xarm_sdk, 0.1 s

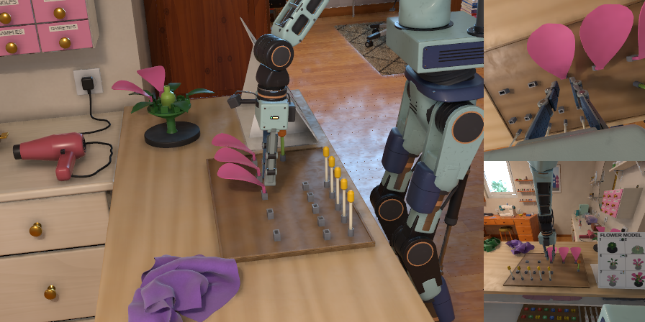R 500 348 851, 9 0 -100, 1 -100 0, 28. Base. Camera 650 1708 1527, -6 -90 -42, -99 10 -7
arm.set_servo_cartesian([499.7, 347.8, 850.6, -179.8, -4.9, 0.5])
arm.set_gripper_position(172)
base.move(0.0, 0.0, 0.0)

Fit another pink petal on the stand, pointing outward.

arm.set_servo_cartesian([499.7, 347.8, 833.6, -179.8, -4.9, 0.5])
base.move(-0.1, -0.1, 0.0)
